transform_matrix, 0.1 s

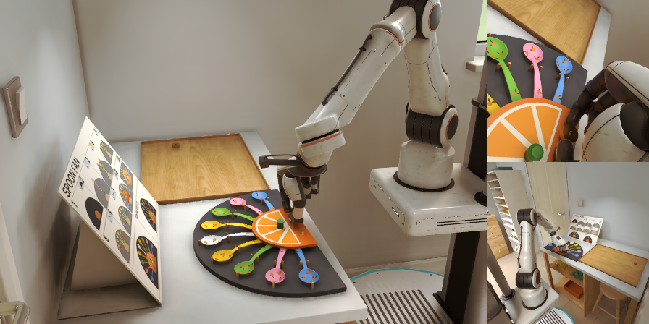R 505 213 27, 1 0 -100, 4 -100 0, 9, tips 23 43 155, 25 86 157, 9 61 92, -13 57 83, -31 58 75. Base. Camera 732 1252 627, -10 -91 -39, -99 12 -2
matrix: 0.999 0.036 0.007 0.505 0.036 -0.999 0.002 0.213 0.007 -0.001 -1.000 0.027; gripper: 0.009; thumb: 0.023 0.043 0.155; index: 0.025 0.086 0.157; middle: 0.009 0.061 0.092; ring: -0.013 0.057 0.083; little: -0.031 0.058 0.075
base: 0.000 0.000 0.000

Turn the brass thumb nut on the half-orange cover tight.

matrix: 0.902 0.433 0.005 0.506 0.433 -0.902 0.002 0.213 0.006 0.000 -1.000 0.028; gripper: 0.011; thumb: 0.023 0.041 0.155; ring: -0.013 0.058 0.083; little: -0.030 0.058 0.075
